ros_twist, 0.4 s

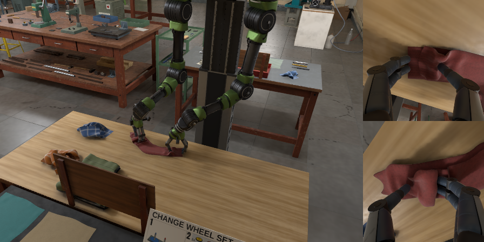R 358 -354 821, 1 2 -100, 59 81 2, 53, tips 0 -35 145, 12 34 146, -12 34 146. L 383 -86 821, 0 2 -100, 34 -94 -2, 55, tips 0 38 146, 12 -34 146, -12 -35 146. Base. Camera 1589 392 1832, -79 -30 -53, -37 93 3

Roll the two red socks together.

right_twist: {linear: {x: -0.009, y: -0.010, z: 0.001}, angular: {x: -0.02, y: 0.02, z: 0.00}}
right_gripper: {position: 0.053}
right_thumb: {thumb_x: 0.000, thumb_y: 0.001, thumb_z: 0.002}
right_index: {index_x: 0.000, index_y: 0.000, index_z: 0.000}
right_middle: {middle_x: 0.000, middle_y: 0.000, middle_z: 0.000}
left_twist: {linear: {x: -0.005, y: 0.013, z: 0.000}, angular: {x: 0.00, y: 0.00, z: 0.00}}
left_gripper: {position: 0.049}
left_thumb: {thumb_x: 0.000, thumb_y: -0.007, thumb_z: 0.000}
left_index: {index_x: 0.000, index_y: 0.000, index_z: 0.000}
left_middle: {middle_x: 0.000, middle_y: 0.000, middle_z: 0.000}
cmd_vel: {linear: {x: 0.000, y: 0.000}, angular: {z: 0.000}}
